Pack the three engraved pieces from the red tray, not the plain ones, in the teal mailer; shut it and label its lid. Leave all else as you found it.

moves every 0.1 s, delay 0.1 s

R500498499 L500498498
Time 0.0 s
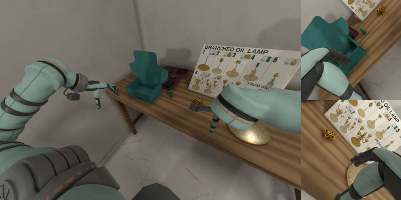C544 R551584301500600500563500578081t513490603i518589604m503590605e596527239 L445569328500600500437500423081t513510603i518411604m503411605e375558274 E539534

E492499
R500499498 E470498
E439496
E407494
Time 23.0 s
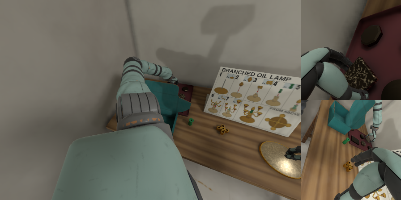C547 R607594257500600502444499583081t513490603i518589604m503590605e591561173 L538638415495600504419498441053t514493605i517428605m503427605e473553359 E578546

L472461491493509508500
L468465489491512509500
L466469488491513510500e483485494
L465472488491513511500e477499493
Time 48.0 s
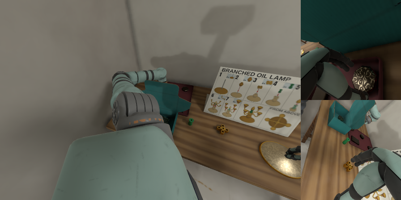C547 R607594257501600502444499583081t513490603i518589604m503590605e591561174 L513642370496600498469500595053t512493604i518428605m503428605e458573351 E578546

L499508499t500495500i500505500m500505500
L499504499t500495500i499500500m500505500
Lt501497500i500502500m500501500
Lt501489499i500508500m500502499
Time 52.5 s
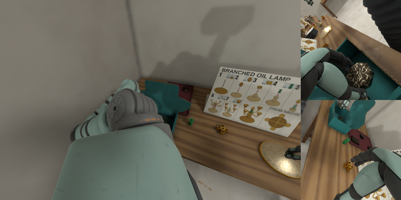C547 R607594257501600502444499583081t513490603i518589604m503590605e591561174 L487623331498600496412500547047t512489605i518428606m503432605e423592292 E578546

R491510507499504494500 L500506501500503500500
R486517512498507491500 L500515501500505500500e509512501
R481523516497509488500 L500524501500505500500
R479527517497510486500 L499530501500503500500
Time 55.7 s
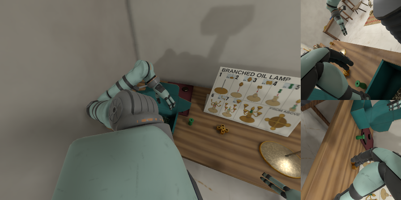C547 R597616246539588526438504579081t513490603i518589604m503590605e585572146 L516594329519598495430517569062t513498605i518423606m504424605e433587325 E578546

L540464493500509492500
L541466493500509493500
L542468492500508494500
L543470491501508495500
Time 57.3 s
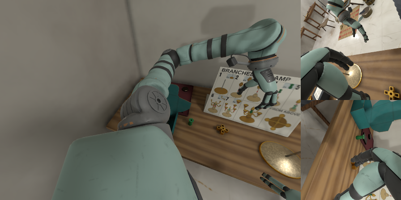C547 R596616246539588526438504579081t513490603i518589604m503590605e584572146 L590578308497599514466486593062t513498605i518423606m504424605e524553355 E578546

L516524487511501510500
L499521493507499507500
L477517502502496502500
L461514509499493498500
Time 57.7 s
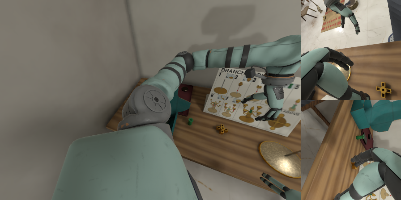C547 R596616246539588526438503579081t513490603i518589604m503590605e583572146 L589587307486596524467472590062t513498605i518423606m504424605e527555353 E578546

L452512512497492496500
L449512513496491496500
L448512514496491496500e433487514
L461508509497493497500
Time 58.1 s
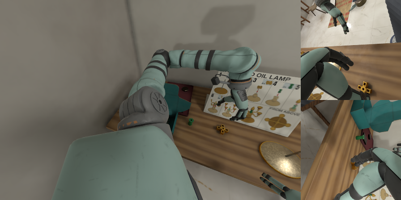C547 R596616246539588526438504579081t513490603i518589604m503590605e584572145 L568594312489598518453479586062t513498605i518423606m504424605e501552361 E578546

L482502503
hold
hold
L500499499
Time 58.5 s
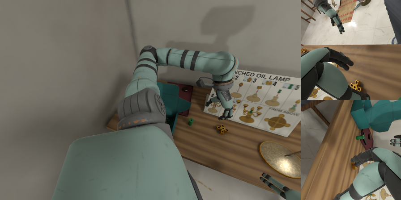C547 R596617246539588526438503579081t513490603i518589604m503590605e584572146 L564595313490598516451481585062t513498605i518423606m504424605e495549362 E578546

hold
L497498499
R498498499 L497499499
R498498499 L498499499
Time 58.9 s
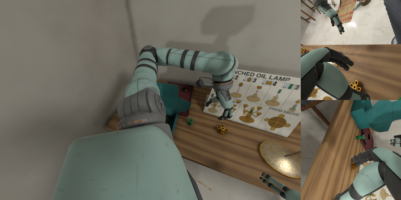C547 R596616246539588526438504579081t513490603i518589604m503590605e584572146 L564595313490598516451481585062t513498605i518423606m504424605e495549362 E578546

hold
hold
hold
Le502517500
Le503535499
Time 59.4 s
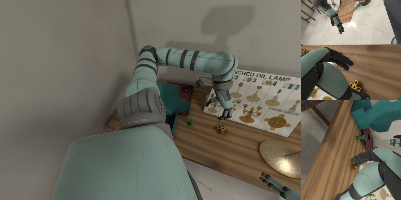C547 R596616246539588526438504579081t513490603i518589604m503590605e584572146 L563595313490598516451481585062t513498605i518423606m504424605e495552362 E578546

Le507540496
Le509542493
L497499499500500500500e508542491
L481503503498497499500e483531493
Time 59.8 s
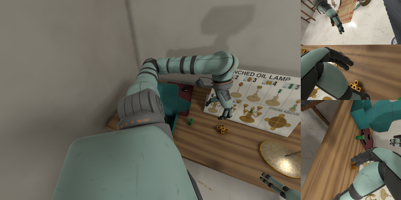C547 R596616246539588526438504579081t513490603i518589604m503590605e584571146 L563595313490598516451481585062t513498605i518423606m504424605e497566360 E578546

L499499500500500500500
L500499501
hold
hold
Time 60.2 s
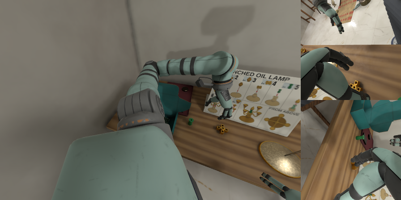C547 R596616246539588526438503579081t513490603i518589604m503590605e584572146 L564595314490598516451481585062t513498605i518423606m504424605e497566361 E578546

hold
hold
Le498493502
hold
Le500493501
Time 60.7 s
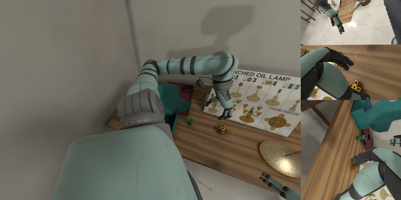C547 R596616246539588526438504579081t513490603i518589604m503590605e584572146 L563595314490598516451481585062t513498605i518423606m504424605e496564360 E578546

hold
hold
hold
hold
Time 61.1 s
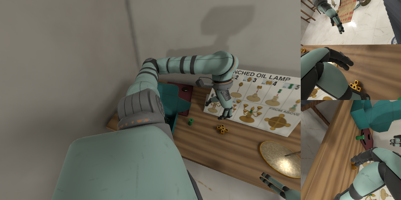C547 R596616246539588526438504579081t513490603i518589604m503590605e584572146 L563595314490598516451481585062t513498605i518423606m504424605e496563361 E578546

L503490500500501499500
L508481500501502498500
L515470501501503496500
L522461501501505495500
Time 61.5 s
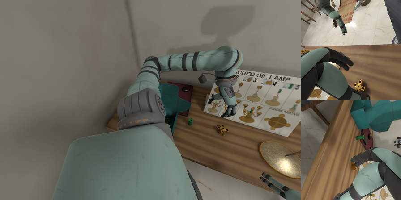C547 R596616246539588526438504579081t513490603i518589604m503590605e584572146 L568587314493598517453482586062t513498605i518423606m504424605e500559361 E578546

L527459501502507495500
L532462500501507496500
L538468498501508496500e545497488
L542475496501509496500
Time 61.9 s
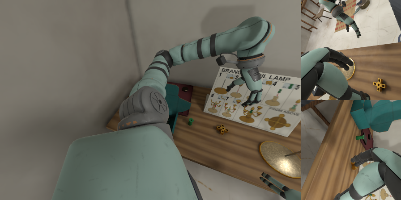C547 R596616246539588526438504579081t513490603i518589604m503590605e584572146 L583571315502598519462483591062t513498605i518423606m504424605e517554358 E578546

L544485494501509498500
L544493493501509499500
L535499493501507499500
L522502495501504499500
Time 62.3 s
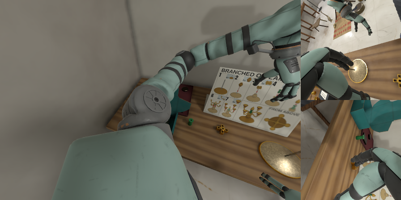C547 R596616246539588526438504579081t513490603i518589604m503590605e584572146 L601568312505598519474483595062t513498605i518423606m504424605e535553349 E578546

L510502497500502499500
hold
L498499500
hold
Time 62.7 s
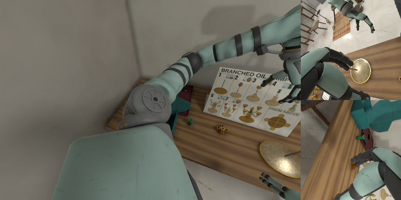C547 R596616246539588526438504579081t513490603i518589604m503590605e584572146 L604568312506598519476483596062t513498605i518423606m504424605e537554347 E578546

hold
hold
L500499499
L501499499
L500498499
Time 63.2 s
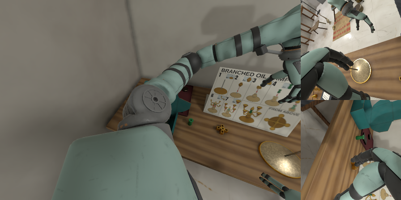C547 R596616246539588526438504579081t513490603i518589604m503590605e584572146 L604569312506598519476483595062t513498605i518423606m504424605e538554347 E578546

hold
hold
hold
B499499505
B498498513
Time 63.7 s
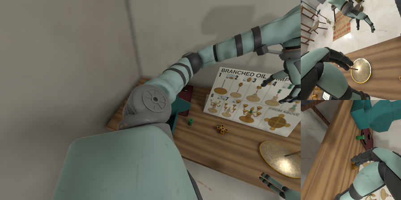C547 R596616246539588526438504579081t513490603i518589604m503590605e584572146 L605568312506598519476483595062t513498605i518423606m504424605e537554347 E578546

B497496522
B496494531
B495492539
B494491547
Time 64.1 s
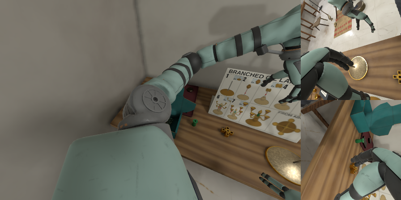C547 R596616246539588526438504579081t513490603i518589604m503590605e585572146 L604568312506598519476483595062t513498605i518423606m504424605e535554347 E578546

B493489554
B493488561
B492487566
B491487571
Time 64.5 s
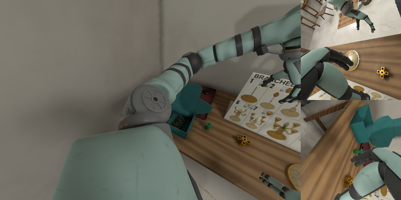C547 R596616246539588526438504579081t513490603i518589604m503590605e585572147 L604568312506598519476483595062t513498605i518423606m504424605e534554347 E578546

B491486575
B491485577
B491484578
B491484579
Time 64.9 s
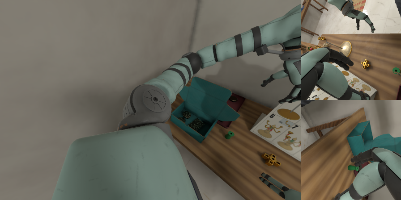C547 R596616246539588526438504579081t513490603i518589604m503590605e586572147 L605568312506598519476483596062t513498605i518423606m504424605e533554347 E578546

B490485578
B490485576
B491486573
B492487570
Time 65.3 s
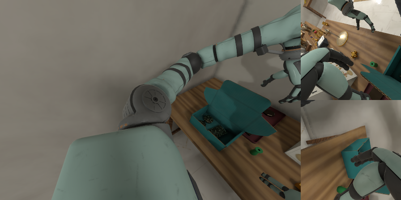C547 R596616246539588526438504579081t513490603i518589604m503590605e586572148 L605568312506598519475483595062t513498605i518423606m504424605e534554347 E578546

B492487565
B493488559
B494490552
B494492545
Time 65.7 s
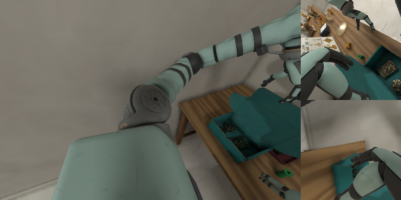C547 R596616246539588526438504579081t513490603i518589604m503590605e585572147 L605568312506598519476483595062t513498605i518423606m504424605e535554347 E578546

B495493537
B497494529
B498496520
B498498511
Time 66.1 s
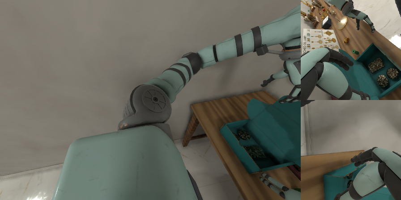C547 R596616246539588526438504579081t513490603i518589604m503590605e585572146 L605568312506598519475483595062t513498605i518423606m504424605e537554347 E578546

hold
hold
hold
E499500
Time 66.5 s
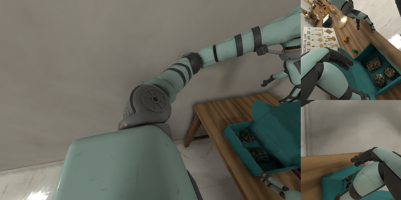C547 R596616246539588526438504579081t513490603i518589604m503590605e584572146 L605568312506598519476483595062t513498605i518423606m504424605e538554347 E578546

E487498
E463495
E431491
E400487
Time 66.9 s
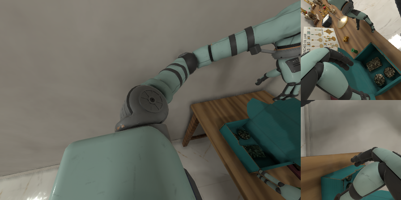C547 R594616254536588530431504573081t513490603i518589604m503590605e591572154 L596568321504598519467483593062t513498605i518423606m504424605e527554349 E573545

E374483
E358481
E352480
E357481
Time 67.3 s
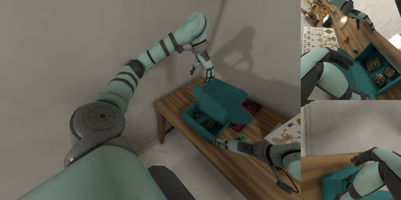C545 R566617298515588544403504526081t513490603i518589604m503590605e616572211 L533569356494598519423483562062t513498605i518423606m504424605e459555344 E541541

E373483
E398487
E431491
hold
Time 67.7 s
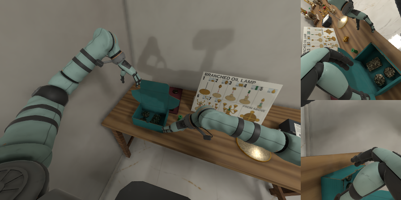C542 R519618321490588546404504473081t513490603i518589604m503590605e607574272 L461570354485598513402483513062t513498605i518423606m504424605e404556305 E510537

hold
hold
hold
hold
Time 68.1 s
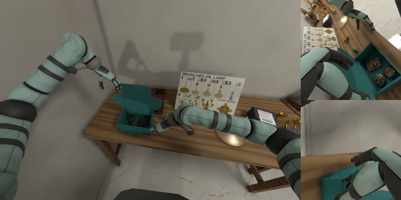C542 R511618322486588545407504464081t513490603i518589604m503590605e603574281 L451570350484598511402483505062t513498605i518423606m504424605e397556296 E505537

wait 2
R506495500500497500500 L501505502501503500500
R513491502500493500500t500502501i500498501m500497500 L502514506503507500500t500498500i500501500m499503500
R520485508499488499500t500508501i500492501m500492500 L503522511504511500500t500496500i500503500m499504500
R523478516497485498500t500511501i500489501m500488500 L502527514504514499500t500496500m500504500
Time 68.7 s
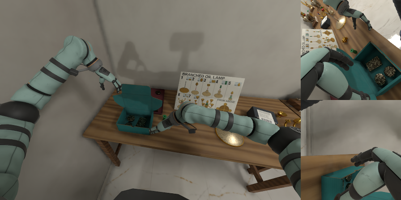C542 R515616323483589543410504457081t513491604i518588605m503588605e605571280 L451575352485598515402483512060t513497605i518424606m503425605e400561298 E505537

R516472527494487496500t500512500i500488500m500488500 L499527514504517499500t500497500i500503500
R507470535490490494500t500506500i500496500m500497500 L496525513503518499500i499500500
R495469541489494492500t500509500i500495500m500497500 L494520512501517498500t500492500i500504500m500503500
R487470544490499490500t500503500i500498500m500498500 L493516512501517498500t500499500i500499500m500501500
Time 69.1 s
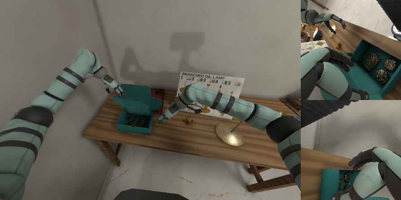C542 R520604336482594529419503441061t513503604i518576605m503577605e593560290 L450587359492597522408484536054t513493605i518426606m504428605e405567300 E505537

R483474544494504490500t500503500i500496500m500495500 L493511514502518499500t500494500i500504500m500502500
R481478542499507491500t500506500m500498500 L494507517503517500500t500503500i500501500m500499500
R482483537505510492500t500516499i500491500m500496500 L497502520505516500500i500501500
R485489530509511493500t500502500i500499500m500499500 L499499522507515501500
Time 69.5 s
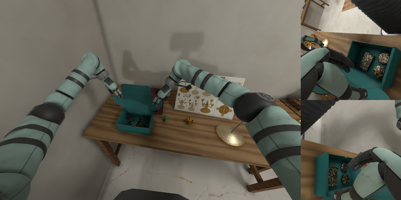C542 R514594355496597523417510445051t513509605i518572606m504574605e568550298 L448593367501597526421485559048t513490605i518429606m504430605e416564304 E505537

R490494520509509496500t500495500m500499500 L501496518507512501500m500499500
R495497511508507498500 L502495512505507501500
R498498504 L502496505503503501500
hold
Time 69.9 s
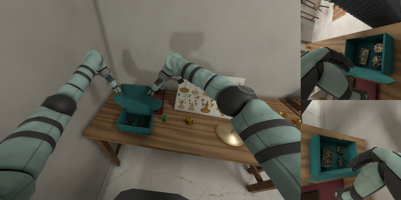C542 R510592364505594533412520457050t513509605i518571606m504572605e562548299 L448592375506594533431480569051t513493605i518429606m504429605e424559308 E505537

hold
hold
hold
hold
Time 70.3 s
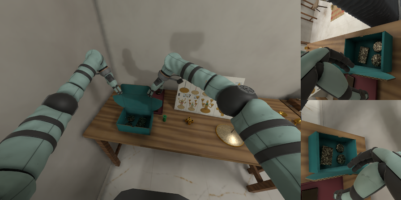C542 R510592365505594534412520457051t513508605i518571606m504572605e562548299 L448592375505594534431479569052t513493605i518429606m504428605e424559308 E505537

R502499498 L501498496
R502500498 L501497495
hold
hold
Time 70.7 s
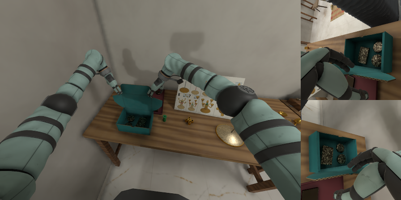C542 R510592365505594534412520457051t513508605i518571606m504572605e562548299 L448592375505594534431479569052t513493605i518429606m504428605e423560308 E505537

hold
R501503497500501500500 L501503498
R501508497 L502509498500500499500
R500514498 L503515498
R500520498t500503500i500498500m500497500 L503520498t500498500i500501500m500503500
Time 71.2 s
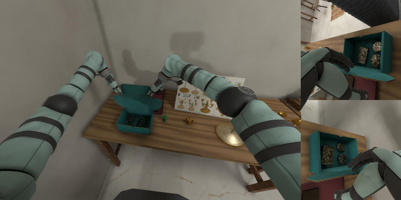C542 R510595365506594533412520458051t513508605i518571606m504572605e562550299 L448595375506594534431480569052t513493605i518429606m504428605e423562308 E505537

R499521498t500508500i500492500m500492500 L502522498t500493500i500507500m500508500
R499519498t500512500i500488500m500488500 L502519498t500489500i500511500m500512500
R500514498t500511500i500488500m500488500 L502513497t500489500i500511500m500512500
R501509497501501500500t500503500i500498500m500499500 L502508496t500491500i500506500m500505500
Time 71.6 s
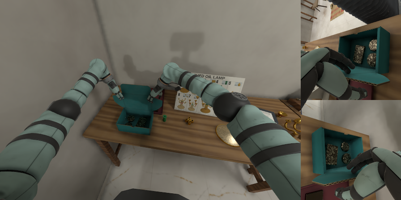C542 R509605365506594533412520458034t513516605i518562606m504563605e561555299 L449605375506594533431480569036t513485605i518437606m504438605e424567307 E505537

R501504496501503500500t501510498i500494499m500497499 L501504496500497499500t500496500i500505500m500504500
R501502496500505501500t501517495i500490497m500495498 L500502496500495499500t500497499i500504499m500501499
R501501496500507503500t502520494i500488496m500493498 L500500496500493498500t501490497i500508497m500504498
R501500496501508504500t502514496i500491497m500493498 L500499496499491496500t502485496i500510497m500506498
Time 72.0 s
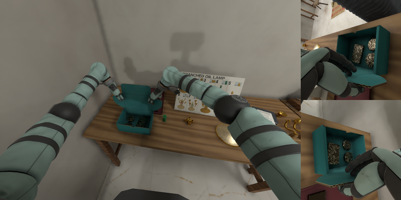C542 R509607364507594534409520463016t513527602i518552604m504560605e565557299 L449607374506594534427481566025t512480604i518444605m504441605e422570306 E505537

R501499496501511504500t502509498i500495499m500490498 L500499495499488495500t502489497i500507498
R500499496501514505500t501505499i500498500 L500499495500486495500t501492498i500506499m500509498
R500499495501516506500i500501501m500492498 L501499494500485495500t501496499i500503500
R500499495501517506500t501502500i500503502m500493499 L501499494499483494500t501499500i500500501m500507498
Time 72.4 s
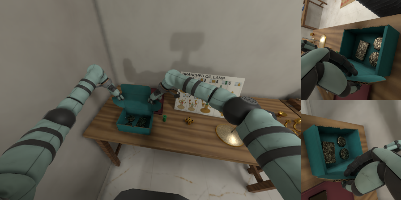C542 R508608363506594534403513481009t512531602i518546602m504559606e574558297 L449608373506594534415487551012t512472602i518453603m504442605e415575301 E505537

R500500495501517506500t502499501i500505502m500494499 L501499495499483494500t502501501i500498501m499506499
R499500495501517506500t502497501i500505502m499495499 L501499495499483494500i500496501m499505499
R499500496501517506500t502497501i500504501 L502499495499483494500t502501501i500496501m499504499
R498500496502517506500t502497501i500503501m499496499 L502500495500483494500t502502501
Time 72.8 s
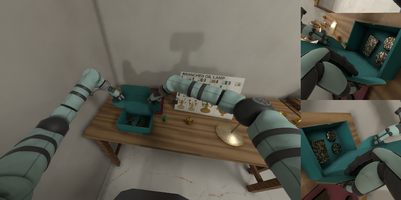C542 R507608361506594533400504506015t511528603i518551604m504559606e580557296 L449608371506594533404496528015t511474603i518451604m504443606e409581296 E505537

R498500496502516505500t502497501i500502500 L503500495501484494500t502502500i500497501m500503499
R497500496502514505500t503500500i500501500 L503500495501486494500t502499500i500499500e495516488
R496500497504510504500t503508498i500496499m500495498 L505500495502490495500t503492498i500504499m500505499
R495501497505507502500t504516494i499491497m500493497 L507501495504493497500t504484495i499509497m500507498
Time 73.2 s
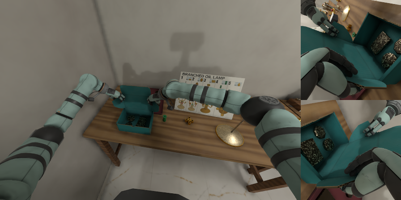C542 R506608360506594535404496528018t511525604i518553605m504558606e583555295 L451608369506594535400505506018t511476604i518448605m504444605e405588290 E505537

R493501497506504500500t504519493i499489496m500493497 L508502495505496498500t504481493i499510496
R492500497507502500500t503517494m500493498e496501501 L509501494506499498500t503482494i499509497m500506498
R491501497506500500500t502512496 L509500495507500499500t502487495m500505498
R492501498506500499500i500495499m500496500 L509501496507500499500t501490496i500506498m500505498
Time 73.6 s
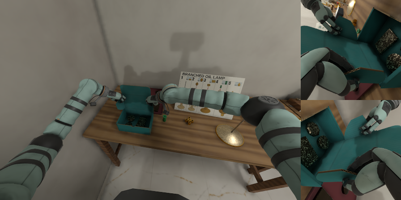C542 R503609359508590543406493533001t513534601i517545602m504551603e582555295 L453609367508590542400508501001t512467601i517456602m504451604e404593286 E505537

R493501499506500499500t501510496m500496499 L508502497506500499500t501489496i500507497m500504499
R495502500505500499500t501511496i500493498m500496499 L506502498505500499500i500508497m500503499
R497502500504500499500t500512496i500492497m500496499 L505502498504501499500t501488496m500503500
R498502499504500499500i500491497 L504502498504501500500i500509497
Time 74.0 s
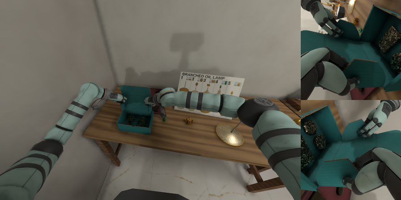C542 R500610360509586550406491532000t513535602i517545603m504547603e581558296 L455609367509586550400509501000t512467602i517456603m504455602e405596284 E505537

R498503498504500499500t500513495i500491496 L503502498504501500500t501486495
R499503498504500499500 L503503497504500499500i500510496
R499504496507499499500 L502504496505500499500
R498506493511499498500 L502505493507501499500
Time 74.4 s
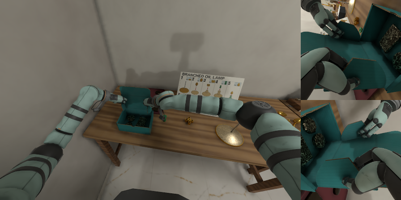C542 R500610359510582556406490531000t513534602i517544603m504546603e582562296 L456610366510582556401511502000t512467602i517457603m504456603e404600280 E505537

R498508491513500497500t500513495 L501507491509501499500
R498509490515500497500 L500508490510501499500
R498510490516500497500 L500509490510501499500
R498510490516500496500 L500510490510501499500
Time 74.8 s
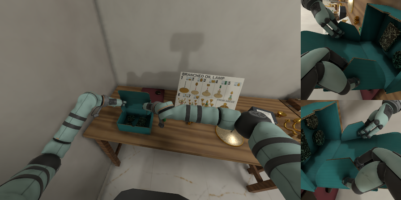C542 R499612355513568572405487529000t512534602i517544603m504546603e584574292 L455612362512574567401512504000t512467602i517457603m504456603e403607272 E505537

R499511490515499496500 L501511490509501500500
R499512491515499496500 L501511491509501500500
R500511492514499495500e498520491 L500510492508502501500e507513483
R500510492512499495500t499513495i499491496m500499500e498515493 L499509493506503502500
